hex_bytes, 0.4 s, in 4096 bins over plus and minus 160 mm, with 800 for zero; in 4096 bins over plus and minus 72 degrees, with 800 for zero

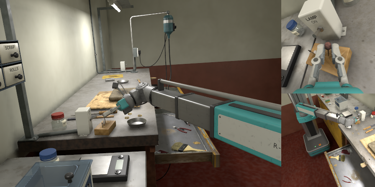R -166 312 946, -86 35 -37, -21 43 88, 10. Camera 605, -2 24 97, 100 6 0

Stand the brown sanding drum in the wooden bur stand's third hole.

8098128078007FA86CE1F
